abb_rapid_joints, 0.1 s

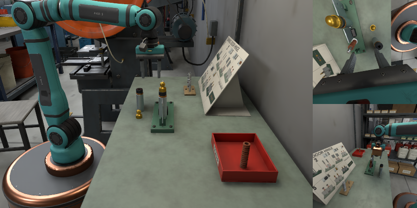R joints 15 -9 105 0 84 -104, 544 -130 175, 0 0 -100, -100 2 0, 55. Camera 609 -1116 498, -4 91 -42, 100 4 -2
MoveAbsJ [15.2,-9.3,105.5,0.2,83.7,-104.2], vmax, fine, tool0;
g_MoveTo 54.7;

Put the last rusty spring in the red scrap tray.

MoveAbsJ [15.1,-4.8,99.7,0.1,85.0,-104.2], vmax, fine, tool0;
